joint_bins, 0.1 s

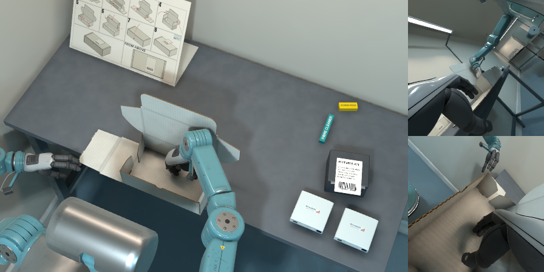R joints 88 -13 -82 37 86 -70 -50, 562 95 827, 9 -27 -96, -8 96 -28, 50, tips 15 14 124, 21 79 125, 4 80 125. L joints -9 51 19 77 141 -78 -103, 393 417 810, 41 -60 -69, -36 58 -73, 63, tips 15 -8 125, 21 -87 125, 4 -86 126. Torso joints 231. Base. Camera -143 -414 2454, 44 28 -85, 51 -86 -1

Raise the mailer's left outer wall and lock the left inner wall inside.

128 128 128 128 128 128 128 160 128 128 128 128 128 128 128 128 128 130 117 129 119 127 130 120 169 128 128 128 128 128 128 128 128 128 128 128 128 128
